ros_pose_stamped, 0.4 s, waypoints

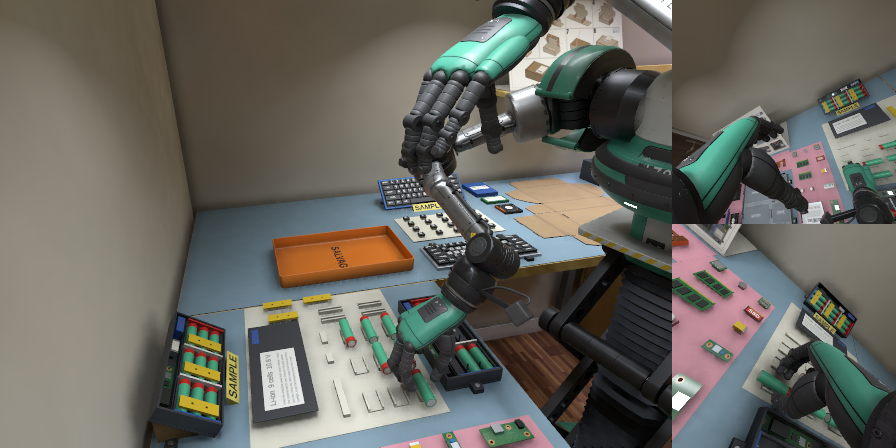R 497 -60 29, -1 0 -100, 97 -23 -1, 26, tips 14 26 124, 24 67 125, 6 67 125, -10 40 66, -22 39 59. L 519 -9 408, 0 0 -100, -100 0 0, 96, tips 15 12 123, 21 -106 124, 4 -106 125, -13 -107 122, -28 -104 102. Base. Camera 833 347 531, -39 -82 -41, -90 44 -3
right_pose: {position: {x: 0.4966, y: -0.0601, z: 0.0287}, orientation: {x: -0.785, y: -0.619, z: 0.005, w: 0.002}}
right_gripper: {position: 0.0261}
right_thumb: {thumb_x: 0.0144, thumb_y: 0.0260, thumb_z: 0.1243}
right_index: {index_x: 0.0238, index_y: 0.0673, index_z: 0.1251}
right_middle: {middle_x: 0.0059, middle_y: 0.0670, middle_z: 0.1250}
right_ring: {ring_x: -0.0103, ring_y: 0.0402, ring_z: 0.0656}
right_little: {little_x: -0.0217, little_y: 0.0391, little_z: 0.0593}
left_pose: {position: {x: 0.5189, y: -0.0094, z: 0.4084}, orientation: {x: -0.707, y: 0.707, z: 0.000, w: 0.000}}
left_gripper: {position: 0.0960}
left_thumb: {thumb_x: 0.0150, thumb_y: 0.0120, thumb_z: 0.1231}
left_index: {index_x: 0.0211, index_y: -0.1057, index_z: 0.1242}
left_middle: {middle_x: 0.0040, middle_y: -0.1062, middle_z: 0.1253}
left_ring: {ring_x: -0.0126, ring_y: -0.1069, ring_z: 0.1215}
left_little: {little_x: -0.0281, little_y: -0.1044, little_z: 0.1022}
base: {forward: 0.0000, left: 0.0000, turn_left: 0.000}

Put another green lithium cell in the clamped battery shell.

right_pose: {position: {x: 0.4976, y: -0.0598, z: 0.0179}, orientation: {x: -0.785, y: -0.619, z: 0.004, w: 0.002}}
right_gripper: {position: 0.0260}
right_thumb: {thumb_x: 0.0145, thumb_y: 0.0259, thumb_z: 0.1243}
right_index: {index_x: 0.0237, index_y: 0.0665, index_z: 0.1251}
right_ring: {ring_x: -0.0103, ring_y: 0.0402, ring_z: 0.0650}
right_little: {little_x: -0.0208, little_y: 0.0391, little_z: 0.0586}
left_pose: {position: {x: 0.5188, y: -0.0094, z: 0.4082}, orientation: {x: -0.707, y: 0.707, z: 0.000, w: 0.000}}
base: {forward: 0.0000, left: -0.0004, turn_left: 0.000}
